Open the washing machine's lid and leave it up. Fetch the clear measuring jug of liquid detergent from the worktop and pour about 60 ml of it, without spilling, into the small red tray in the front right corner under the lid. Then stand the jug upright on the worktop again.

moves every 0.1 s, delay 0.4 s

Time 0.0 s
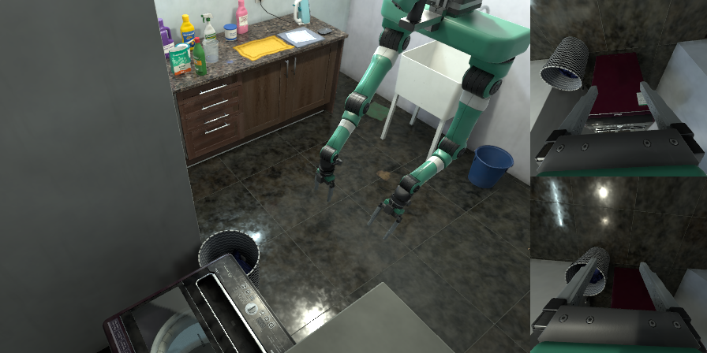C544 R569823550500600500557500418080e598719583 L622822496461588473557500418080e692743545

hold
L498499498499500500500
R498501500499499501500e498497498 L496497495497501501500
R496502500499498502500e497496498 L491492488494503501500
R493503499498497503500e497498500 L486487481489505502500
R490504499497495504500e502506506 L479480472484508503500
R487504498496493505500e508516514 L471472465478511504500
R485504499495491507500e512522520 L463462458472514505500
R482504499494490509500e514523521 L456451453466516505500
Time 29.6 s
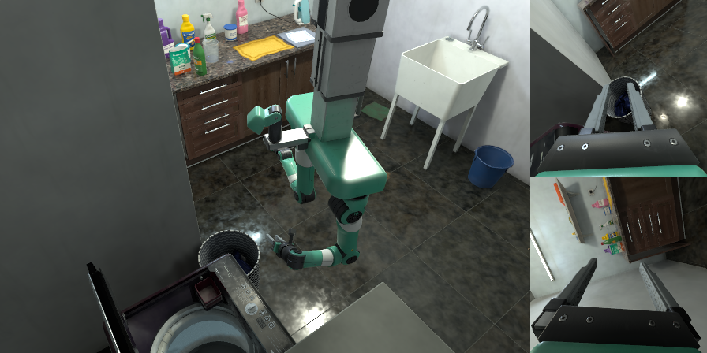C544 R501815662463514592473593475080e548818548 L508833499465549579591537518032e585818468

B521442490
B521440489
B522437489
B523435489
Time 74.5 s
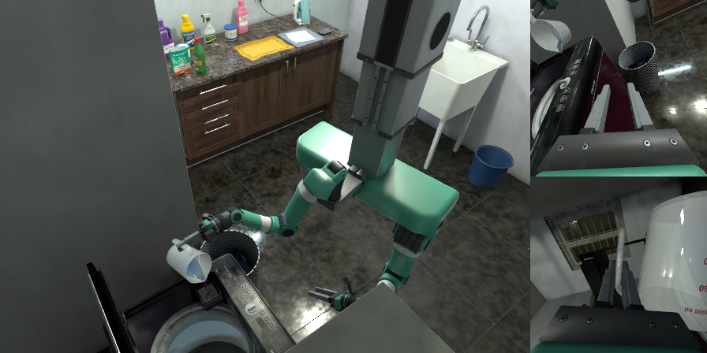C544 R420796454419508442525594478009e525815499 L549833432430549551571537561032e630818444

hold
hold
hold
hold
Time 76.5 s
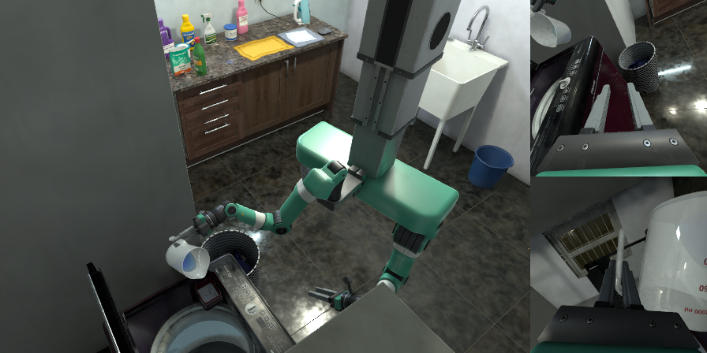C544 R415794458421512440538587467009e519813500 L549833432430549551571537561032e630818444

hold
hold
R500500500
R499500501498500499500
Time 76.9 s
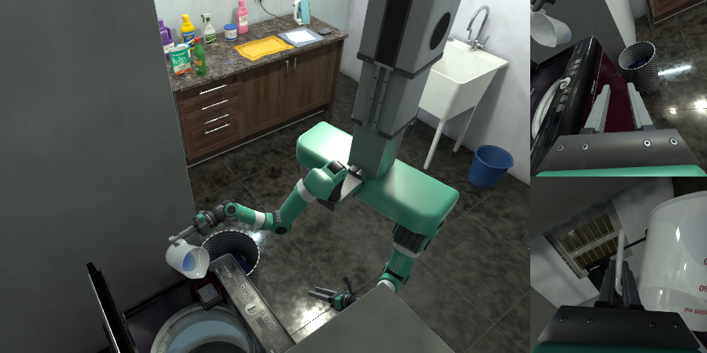C544 R415794459421512440538586466009e519812500 L549833432430549551571537560032e630818444

R497500503496500497500
R494500506493500493500
R491501508491500489500
R488502511488500486500
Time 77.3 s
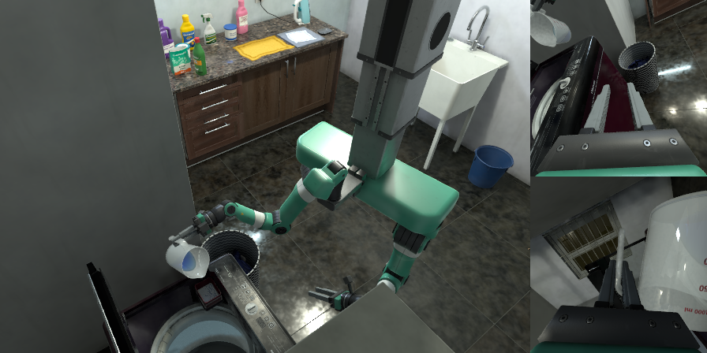C544 R415794458421513440539586467009e518812500 L549833432430549551571537560032e630818444

R485502512486500484500
R483503515486501483500
R481503516485501483500
R479504518485501482500
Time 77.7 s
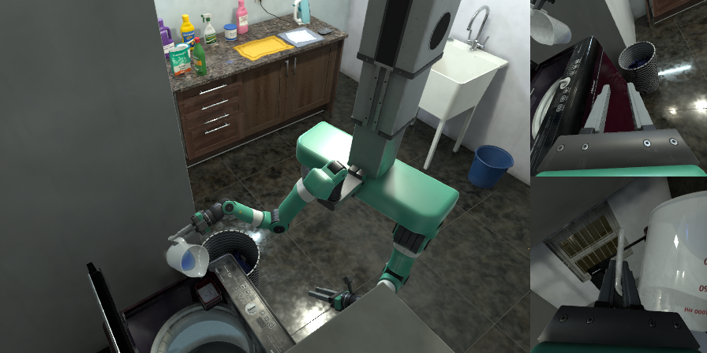C544 R413795460422515439546580460009e517812501 L549833432430549551571537560032e630818444

R478505519484500482500
R480506518485499481500
R485506514485497481500
R495507506486495481500
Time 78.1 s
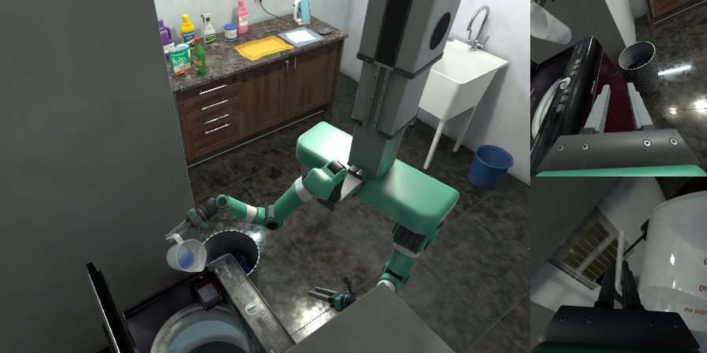C544 R408796465425519437559563449009e510808503 L549833432430549551571537561032e630818444

R505506498487492482500
R515506489488490482500
R523505483489488483500
R527504479490486483500
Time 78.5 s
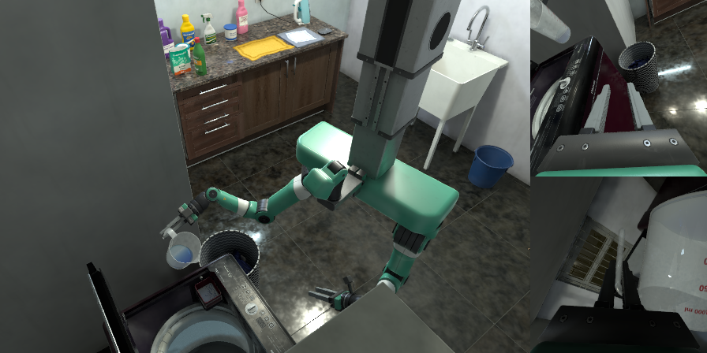C544 R402797469430523433569543442009e503803507 L549833432430549551570537561032e630818444

R528503478490486484500
R525503481491488487500
R520502485493490490500
R514501490495493493500
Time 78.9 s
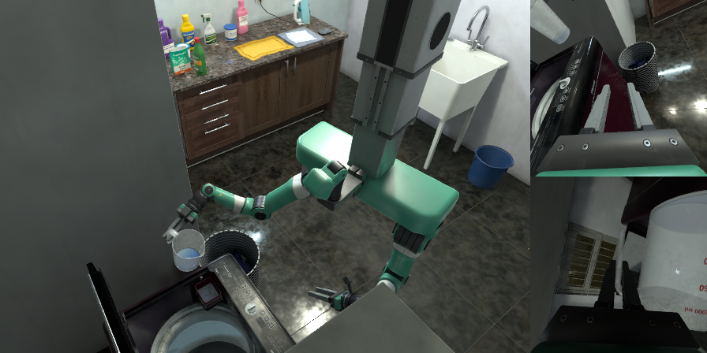C544 R406800467444526422583518446009e499799509 L549833432430549551571537561032e630818444

R508500494
hold
hold
R500500500500500498500
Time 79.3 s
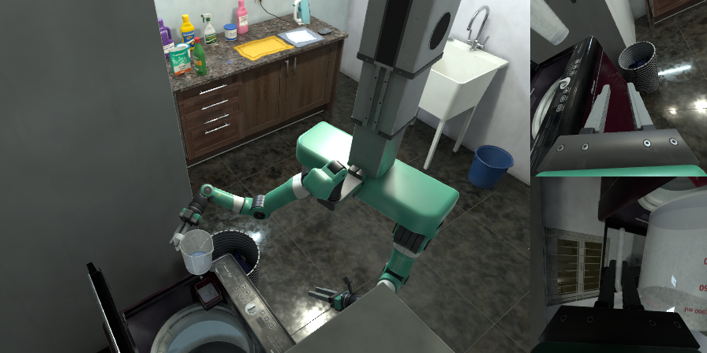C544 R414801461458526413590501457009e498799509 L549833432430549551571537560032e630818444

hold
hold
R500499500499500499500
hold
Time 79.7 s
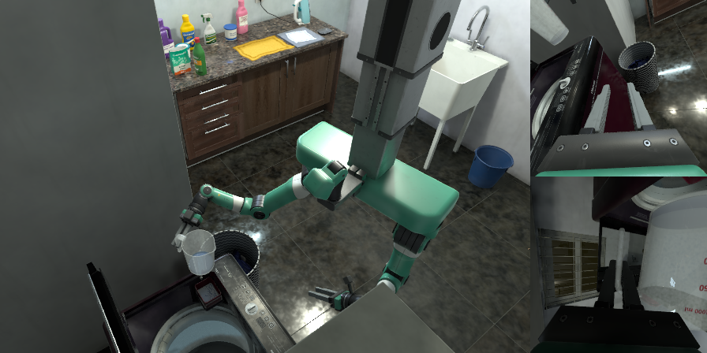C544 R415801460461525412591499459009e498798509 L549833432430549551571537560032e630818444

hold
B499499499
B495497493
B487492481
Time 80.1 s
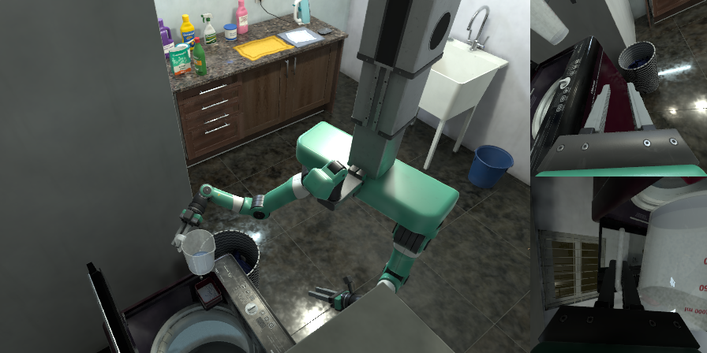C544 R415801460461526412591498459009e498798509 L549833432430549551571537560032e630818444

B477486466
B467480453
B459476442
B453473433
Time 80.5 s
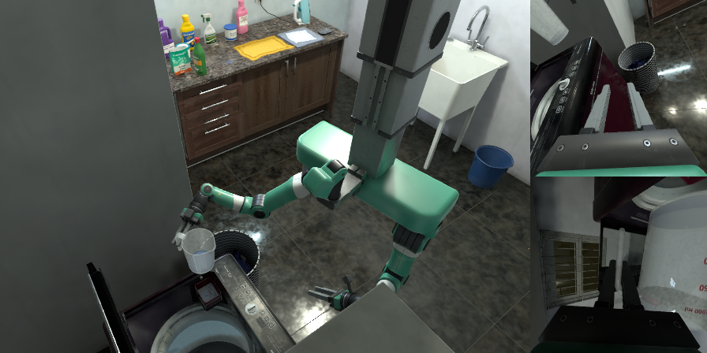C544 R415801461460525412591498458009e498798510 L549833433430550552571537560032e630818444

B449471427
B446470425
B446470424
B448471427
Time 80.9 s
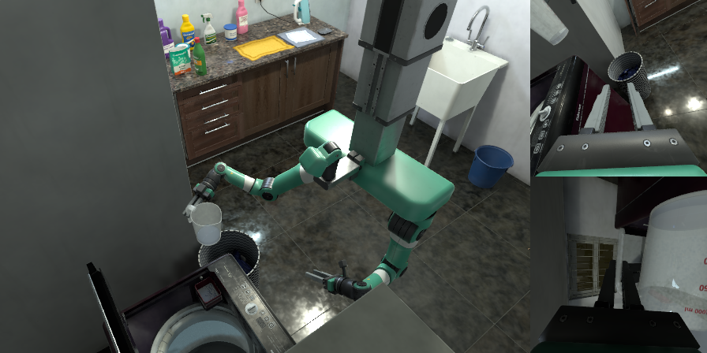C544 R421801505447526419584498445009e508798536 L549833456439549562579537548032e630818453

B452473432
B458476440
B466480450
B474485463
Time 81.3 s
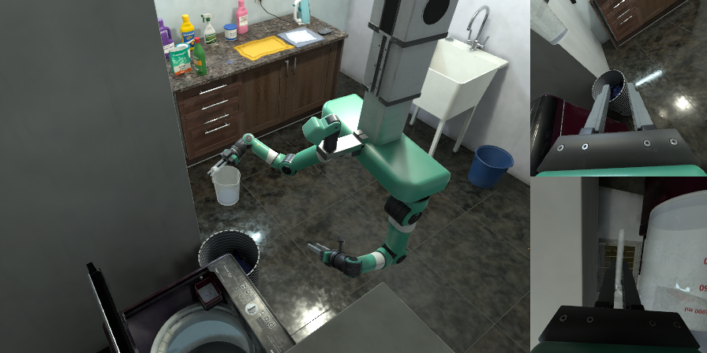C544 R438801558433526431571498430009e532798576 L553833486452549573587537532032e633818468

B484491476
B494496490
B500497498
B503495500
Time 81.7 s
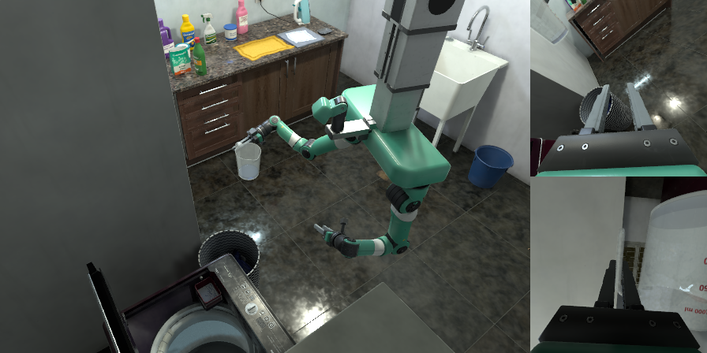C544 R465801607420526445556498417009e558798604 L564833514467549581592537515032e638818480

B504490498
B505486497
B506481496
B507477496
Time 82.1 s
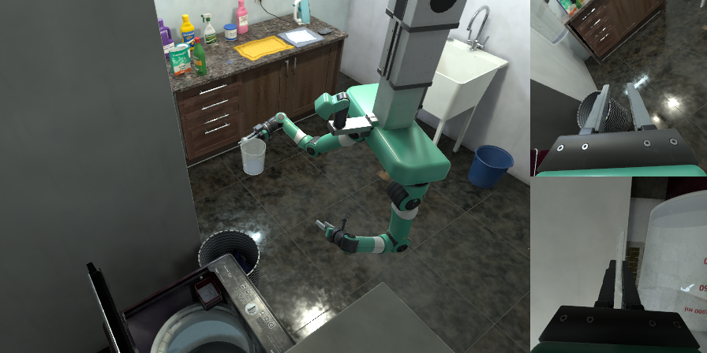C544 R469801614419525448554498416009e565798610 L565833517470550581592537512032e639818483

B508473495
B509470494
B511466492
B512463492
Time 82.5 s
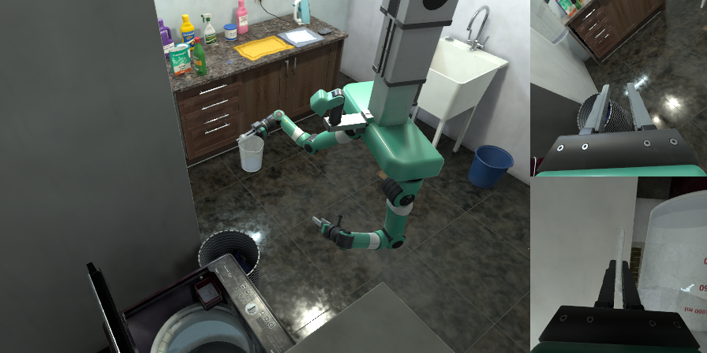C544 R466801621418526448553498415009e562798615 L562833523470550582592537511032e636818488

B513459492
B515456491
B516452490
B517449489
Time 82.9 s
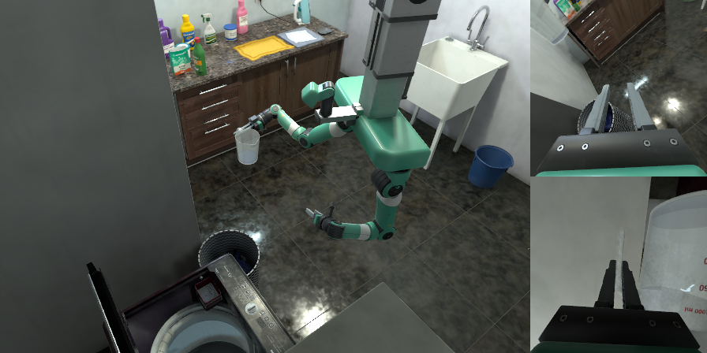C544 R461801636417526450551498414009e557798627 L555833536472550582592537509032e628818499

B517446489
B518444488
B519441488
B520438487
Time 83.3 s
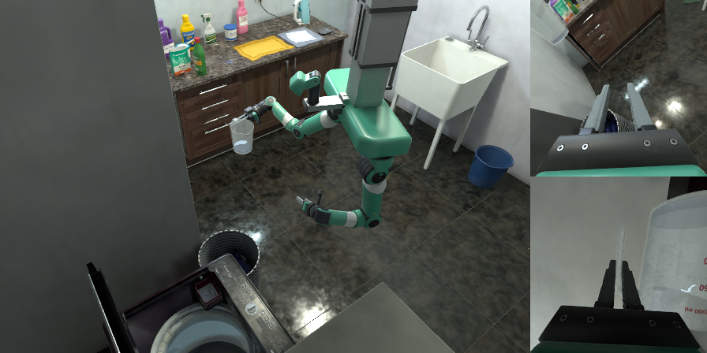C544 R453801658416525452549498413009e549798646 L544833555474549583593537507032e617818515

B521436487
B521434487
B522432486
B522431485
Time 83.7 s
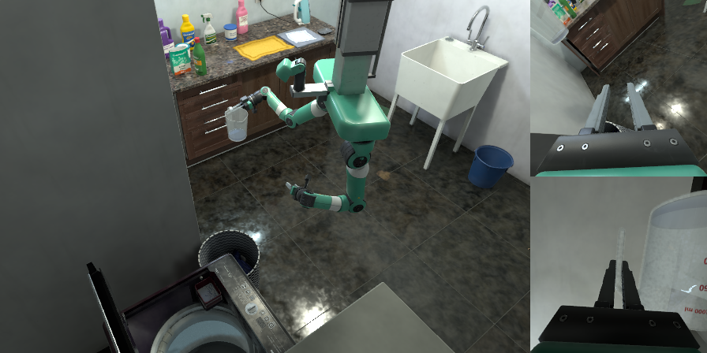C544 R446801682414526455546498411009e541798669 L534833577477550584593537504032e604818536

B523430485
B523428486
B523427485
B523427485
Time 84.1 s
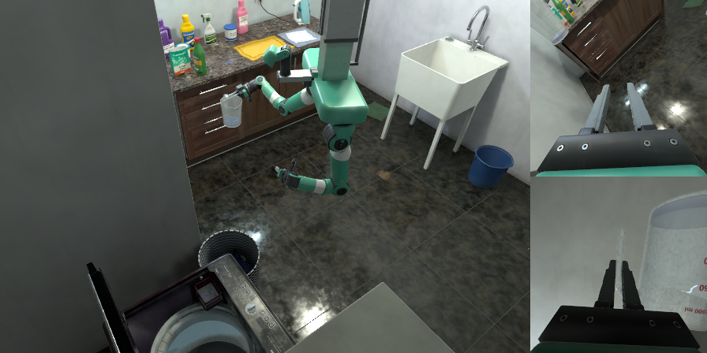C544 R436801718413526459542498409009e532798697 L519833609481549585593537500032e590818562

B524427485
B524426485
B523426485
B523426485
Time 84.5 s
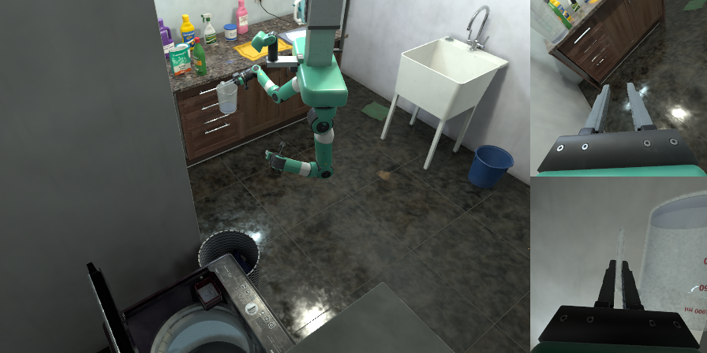C544 R428801754411526463538498408009e523798729 L507833641485549586593537495032e575818591

B523427485
B523428485
B523429485
B523430485
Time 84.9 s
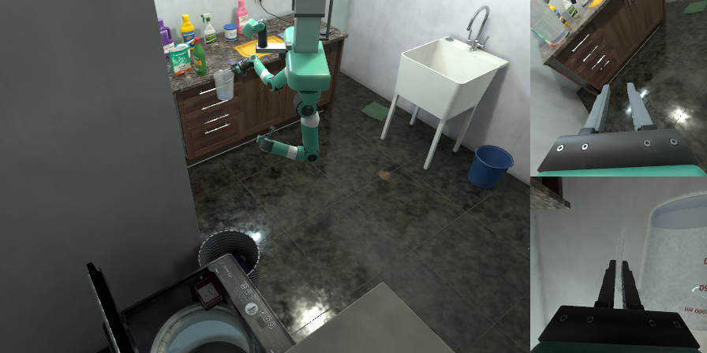C544 R423801786409525466534498406009e515798761 L496833670488549586593537492032e561818621

B522432486
B521434487
B521435487
B520437487
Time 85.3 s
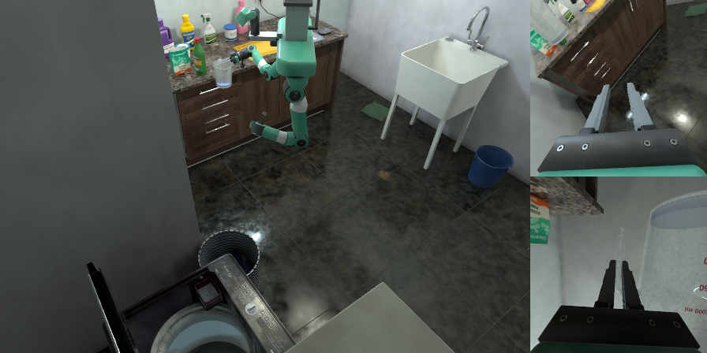C544 R418801826408526471530498405009e509798793 L486833707492549587592537487032e549818651

B520440487
B519442488
B518445489
B517448489
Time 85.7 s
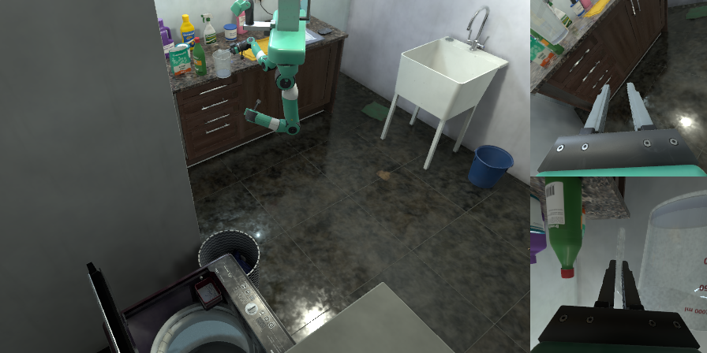C544 R415801859407526474526498403009e505798823 L478833738496549587591537484032e539818680

B516451490
B515454490
B514457491
B512461492
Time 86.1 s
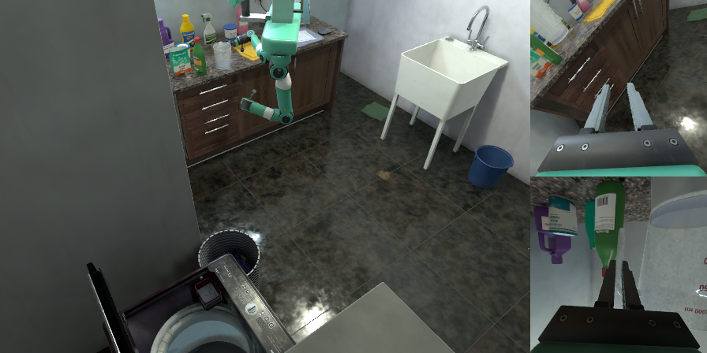C544 R413801888406526478523498403009e502798849 L472833765499549587591537480032e531818705

B511465493
B510468493
B510472494
B508476495
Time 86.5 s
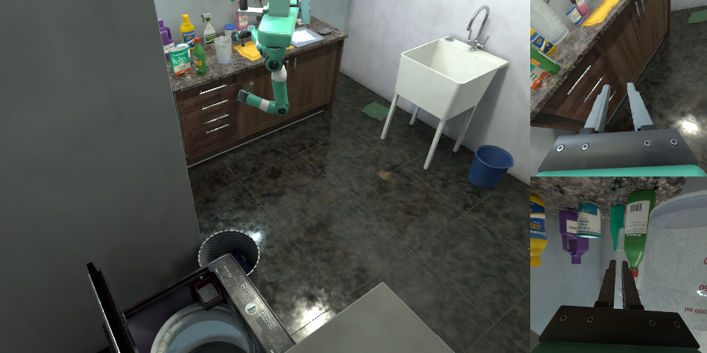C544 R413801909405526480520498402009e501798870 L469833784501549587590537478032e525818725

B507480496
B505484497
B504488498
B502493499
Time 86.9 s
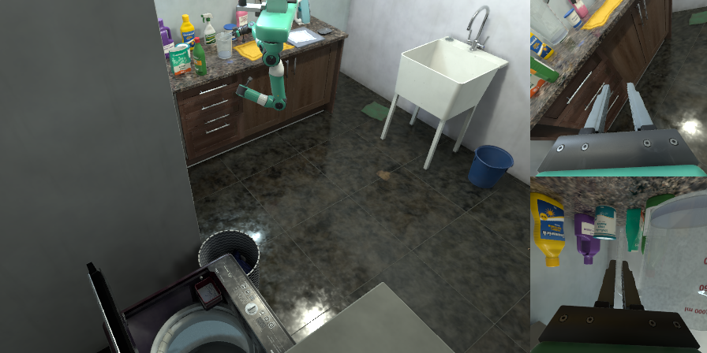C544 R413801927405526482518498402009e500798885 L466833801503549587590537476032e522818739

B501497499
hold
hold
hold
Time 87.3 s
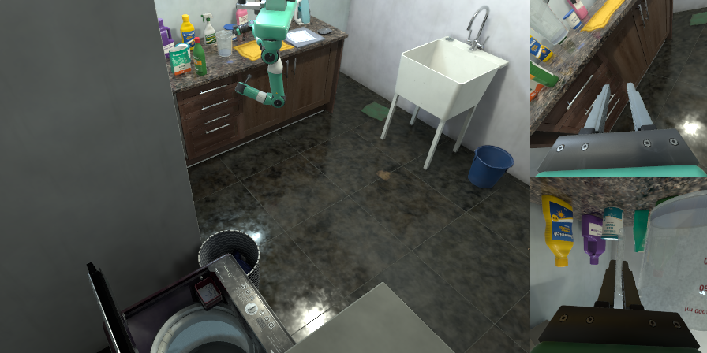C544 R413801934405526483517498401009e500798893 L465833807504549587590537475032e520818747

R500509501
R500519502
R500534503498499500500
R500544503
